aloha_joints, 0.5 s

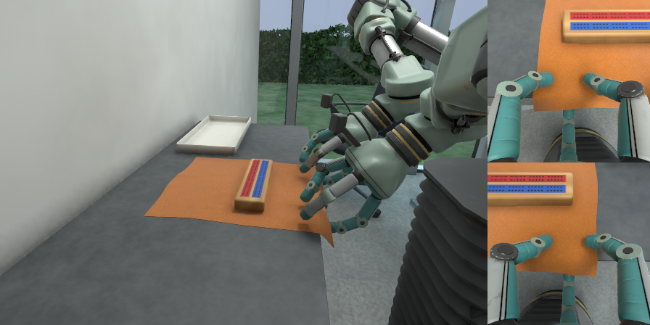R joints 123 21 -122 140 -153 92 39, 471 -96 812, 70 0 -71, -36 -87 -35, 51, tips 0 -33 146, 29 17 147, -30 17 146. L joints 111 25 -108 139 -160 108 23, 471 88 811, 71 -1 -71, 35 -87 35, 49, tips 0 31 147, 28 -16 147, -30 -17 146. Torso joints 134. Base. Camera 519 543 1060, 14 -92 -36, -99 -16 1
[1.939, 0.438, -1.891, 2.434, -2.798, 1.885, 0.409, 0.34, 0.000, 0.031, 0.147, 0.028, -0.016, 0.147, -0.030, -0.017, 0.146, 2.151, 0.365, -2.135, 2.443, -2.671, 1.601, 0.684, 0.36, 0.000, -0.033, 0.146, 0.029, 0.017, 0.147, -0.030, 0.017, 0.146, 0.134, 0.000, 0.000, 0.000]

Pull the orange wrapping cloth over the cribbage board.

[1.942, 0.430, -1.892, 2.451, -2.802, 1.902, 0.422, 0.22, 0.000, 0.021, 0.147, 0.018, -0.010, 0.147, -0.022, -0.013, 0.146, 2.154, 0.358, -2.130, 2.462, -2.673, 1.618, 0.698, 0.25, 0.000, -0.026, 0.146, 0.020, 0.012, 0.147, -0.022, 0.013, 0.146, 0.134, 0.000, 0.000, 0.000]
